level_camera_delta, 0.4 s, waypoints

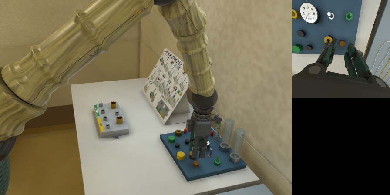R 212 650 848, 0 100 0, 7 0 -100, 32. Base. Camera 743, 1 45 89, 100 -3 0

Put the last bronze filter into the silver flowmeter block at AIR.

R503547497500501500500 B500500500
